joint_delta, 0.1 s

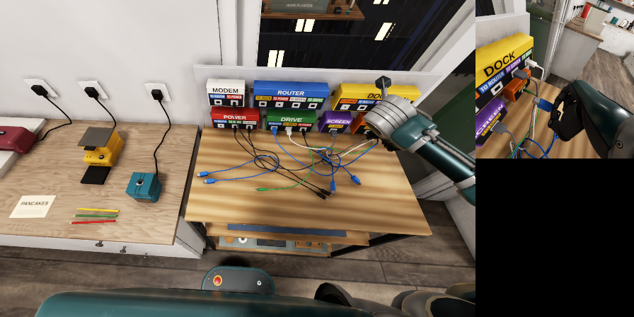R joints 43 68 -50 107 32 -96 128, 530 -420 177, 35 0 -94, 0 -100 0, 0, tips 17 37 106, 19 52 108, 7 45 63, -10 43 55, -22 42 51. Torso joints 758. Base. Head 3 57. Camera 123 -2 666, 54 3 -84, 5 -100 0

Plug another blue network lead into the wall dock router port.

R529440499440483442516500t501507497i501493495m500500501r500500500l500500500 B500500500 E499500
